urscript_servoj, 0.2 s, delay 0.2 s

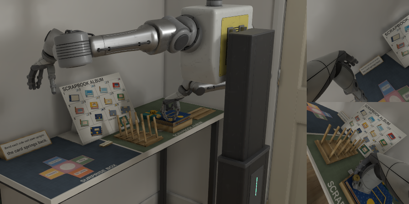R joints -4 49 -45 126 9 -53 36, 411 -229 73, -1 1 -100, 90 44 0, 18, tips 16 33 134, 25 67 134, 7 68 135, -11 44 65. L joints 26 87 -36 126 51 -58 57, 573 419 339, 0 0 -100, -100 0 0, 104, tips 9 10 133, 25 -112 135, 6 -113 135, -11 -113 131. Torso joints 889. Base. Camera -759 1418 766, 59 -76 -29, -79 -62 0
servoj([-0.0696, 0.8598, -0.7856, 2.2055, 0.1600, -0.9309, 0.6260]) # right
rq_move(210) # right
set_thumb([0.016, 0.033, 0.134]) # right
set_index([0.025, 0.067, 0.134]) # right
set_middle([0.007, 0.068, 0.135]) # right
set_ring([-0.011, 0.044, 0.065]) # right
servoj([0.4563, 1.5117, -0.6362, 2.2033, 0.8907, -1.0080, 0.9932]) # left
rq_move(0) # left
set_thumb([0.009, 0.010, 0.133]) # left
set_index([0.025, -0.112, 0.135]) # left
set_middle([0.006, -0.113, 0.135]) # left
set_ring([-0.011, -0.113, 0.131]) # left
set_torso([0.889])
set_base([0.000, 0.000, 0.0000])

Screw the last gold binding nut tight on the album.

servoj([-0.1511, 0.6938, -0.7165, 2.1916, -0.0498, -1.1005, 0.7965]) # right
rq_move(203) # right
set_thumb([0.016, 0.032, 0.134]) # right
set_index([0.026, 0.070, 0.136]) # right
set_ring([-0.011, 0.044, 0.066]) # right
servoj([0.4601, 1.5085, -0.6378, 2.2025, 0.8899, -1.0123, 0.9927]) # left
set_base([0.000, 0.000, -0.0001])
